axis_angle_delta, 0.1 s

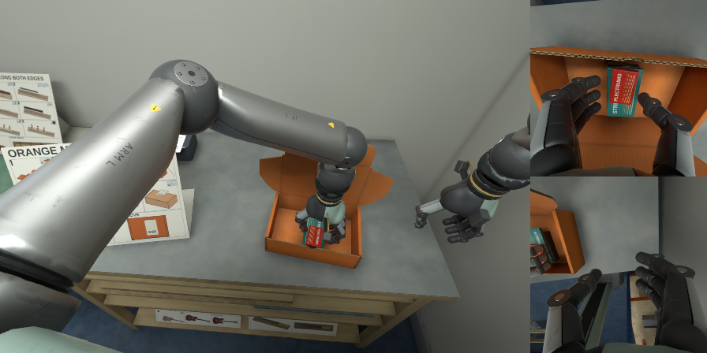R 536 -287 175, 5 9 -100, 5 -100 -8, 49, tips 0 -34 145, 23 33 146, 0 33 146, -23 33 146. L 529 -36 70, 1 0 -100, -2 100 0, 55, tips 0 38 145, 23 -34 146, 0 -34 146, -23 -34 146. Base. Camera 134 16 685, 66 16 -73, 24 -97 0

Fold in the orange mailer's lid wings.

right position: 3.3 2.3 3.4; rotation: 0.26 -0.42 0.87 14.7; gripper: 5.4; thumb: 0.0 -0.2 0.0; index: 0.0 0.2 0.0; middle: 0.0 0.2 0.0; ring: 0.0 0.3 0.0
left position: -0.7 0.6 4.0; rotation: -0.07 -0.03 -1.00 3.3; gripper: 5.5; thumb: 0.0 -0.1 0.0; index: 0.0 -0.2 0.0; middle: 0.0 0.0 0.0; ring: 0.0 -0.1 0.0
base: 0.0 0.0 0.0
